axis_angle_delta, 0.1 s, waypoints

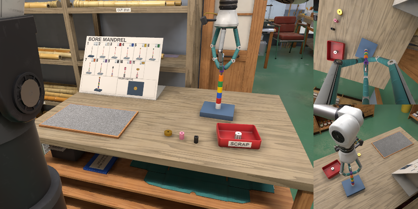R 649 -384 959, -1 0 -100, 94 -34 0, 11, tips 0 -11 199, 11 6 199, -10 6 199. Camera -212 -249 1210, 89 12 -43, 13 -99 -2

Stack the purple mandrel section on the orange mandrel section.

position: 0.1 0.1 -1.1; rotation: -0.06 -0.98 0.17 0.3; gripper: 0.0; thumb: 0.1 1.4 -0.5; index: -2.3 -1.2 -1.1; middle: 2.0 -0.9 -0.8
